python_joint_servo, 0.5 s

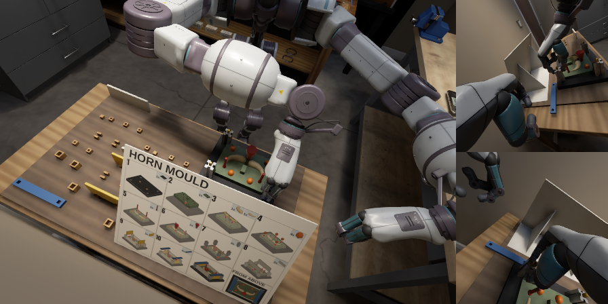R joints 135 15 -95 93 59 -89 95, 827 108 915, 5 0 -100, 96 -28 4, 10, tips 21 36 153, 23 77 155, 9 56 79. L joints 121 40 -66 54 114 -83 -61, 930 301 956, 3 -13 -99, -26 96 -13, 8, tips 24 -38 133, 26 -79 135, 9 -54 93. Torso joints 273. Base. Camera 1135 -41 1494, -57 1 -82, -16 98 13
right.servo_j([2.359, 0.264, -1.652, 1.618, 1.026, -1.561, 1.655])
right.gripper.move(0.010)
right.move_thumb(0.021, 0.036, 0.153)
right.move_index(0.023, 0.077, 0.155)
right.move_middle(0.009, 0.056, 0.079)
left.servo_j([2.120, 0.703, -1.152, 0.948, 1.992, -1.452, -1.062])
left.gripper.move(0.008)
left.move_thumb(0.024, -0.038, 0.133)
left.move_index(0.026, -0.079, 0.135)
left.move_middle(0.009, -0.054, 0.093)
torso.move(0.273)
base.move(0.000, 0.000, 0.000)

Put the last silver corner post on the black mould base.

right.servo_j([2.345, 0.262, -1.657, 1.616, 1.014, -1.557, 1.661])
right.gripper.move(0.000)
right.move_thumb(0.023, 0.050, 0.149)
right.move_index(0.025, 0.064, 0.151)
right.move_middle(0.009, 0.056, 0.078)
left.move_thumb(0.024, -0.037, 0.133)
